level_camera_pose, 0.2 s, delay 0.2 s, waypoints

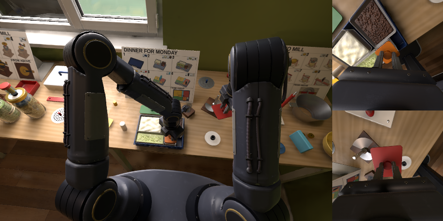R 286 656 433, -1 100 0, 28 0 -96, 23. L 22 708 312, 1 100 -1, 65 -1 -76, 23. Base. Head 5 57. Camera 799, 0 84 54, 100 0 0
R572664358499600500528500404023 L505677328501600499565499424023 B500500500 E500500

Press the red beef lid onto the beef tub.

R572664358499600500527500404000 L505680328500600500565500424000 E501500
